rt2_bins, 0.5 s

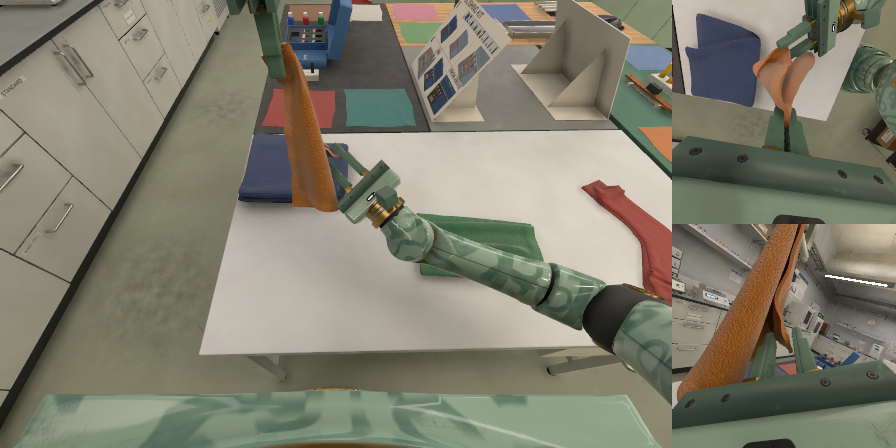R 509 6 1077, 68 67 29, 44 -69 57, 22. L 496 78 1242, 1 -4 -100, -100 -1 0, 3. Base. Head 0 55. Camera 122 0 1413, 57 0 -82, 0 -100 0

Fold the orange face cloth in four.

0 128 128 128 128 128 128 232 128 128 128 128 128 128 252 128 128 128 128 128
